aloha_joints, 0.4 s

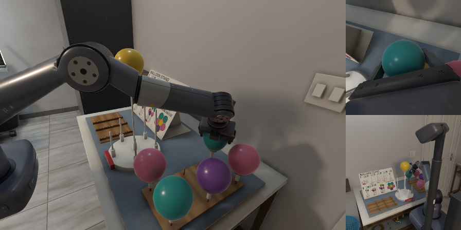R joints 24 74 29 35 63 -71, 771 -193 981, 47 35 -81, 58 -82 -2, 98. Torso joints 578. Base. Camera 321 -549 1340, 50 74 -45, 84 -54 5
[0.420, 1.283, 0.506, 0.611, 1.098, -1.244, 0.89, 0.578, 0.000, 0.000, 0.000]

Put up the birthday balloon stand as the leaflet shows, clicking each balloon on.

[0.421, 1.297, 0.511, 0.617, 1.083, -1.257, 0.80, 0.578, 0.000, 0.000, 0.001]
